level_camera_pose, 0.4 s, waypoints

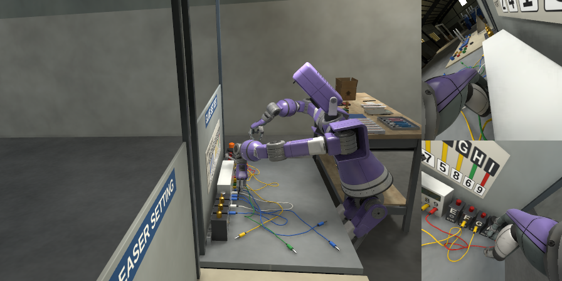R 262 675 1995, -1 100 0, -95 -1 30, 26, tips 15 27 124, 24 68 126, 6 67 125, -10 40 66. L 115 840 1627, -6 100 0, -3 0 100, 7, tips 15 -36 124, 23 -58 125, 5 -58 124, -10 -43 57. Base. Camera 899, -2 32 95, 100 5 0
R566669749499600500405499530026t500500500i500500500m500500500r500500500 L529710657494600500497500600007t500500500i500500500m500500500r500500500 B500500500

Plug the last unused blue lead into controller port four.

R566669749499600500405499530025t499500500i500500499r500500499 L527710657494600500497500600000t505472488i498515494m500513494r500499499
